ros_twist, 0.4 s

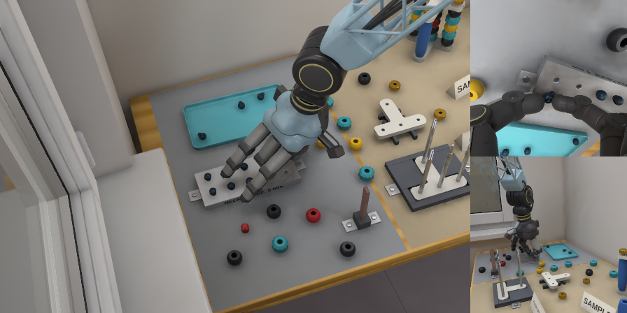R 642 303 806, 11 23 -97, -44 88 16, 8, tips 0 -17 158, 30 110 168, 0 14 160, -30 110 168. Base. Camera -47 462 1715, 62 -6 -78, -19 -98 -8

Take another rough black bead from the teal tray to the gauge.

twist: {linear: {x: 0.000, y: 0.000, z: 0.000}, angular: {x: 0.00, y: 0.00, z: 0.00}}
gripper: {position: 0.014}
thumb: {thumb_x: 0.000, thumb_y: -0.006, thumb_z: 0.000}
index: {index_x: 0.000, index_y: 0.028, index_z: -0.020}
middle: {middle_x: 0.000, middle_y: 0.006, middle_z: 0.000}
ring: {ring_x: 0.000, ring_y: 0.026, ring_z: -0.018}
cmd_vel: {linear: {x: 0.000, y: 0.000}, angular: {z: 0.000}}
